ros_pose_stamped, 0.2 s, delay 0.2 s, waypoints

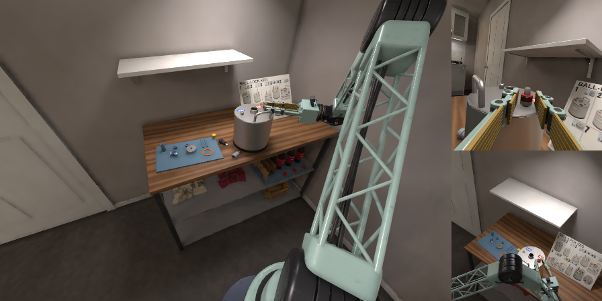R 744 -392 226, 64 77 -1, 77 -64 0, 40. Camera 57 175 658, 69 -31 -66, -41 -91 0
pose: {position: {x: 0.7444, y: -0.3923, z: 0.2264}, orientation: {x: -0.643, y: -0.300, z: -0.638, w: 0.298}}
gripper: {position: 0.0397}

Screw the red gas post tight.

pose: {position: {x: 0.7478, y: -0.3910, z: 0.2346}, orientation: {x: -0.689, y: -0.404, z: -0.520, w: 0.303}}
